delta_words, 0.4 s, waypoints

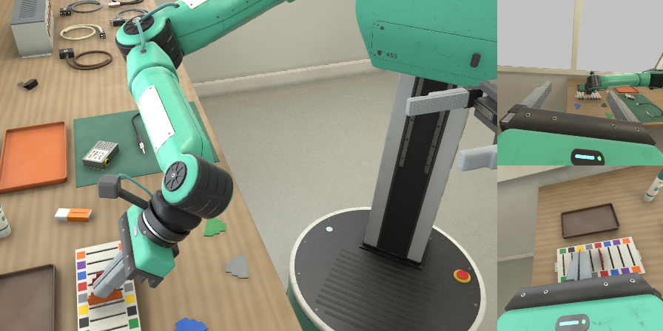R -205 558 443, -67 71 -20, -29 0 96, 1. L 212 297 449, -98 7 -17, -16 7 98, 110. Camera 1418, 0 61 79, 100 0 0

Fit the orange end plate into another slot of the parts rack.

R down 3 away 1 tipaway 0 close 1 L right 0
